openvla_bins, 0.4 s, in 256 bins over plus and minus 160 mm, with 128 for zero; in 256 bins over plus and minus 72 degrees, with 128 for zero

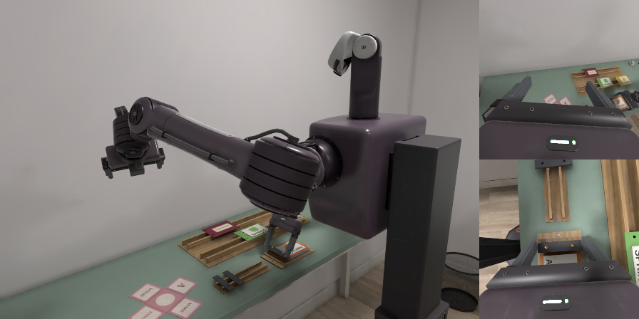R 132 316 1188, -35 93 -8, -64 -17 75, 90. L -266 23 856, -25 35 90, 93 -19 33, 110. Base. Camera 648, -3 -97 -25

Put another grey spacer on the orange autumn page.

129 133 129 118 126 140 198 128 128 128 128 128 128 255 128 128 128
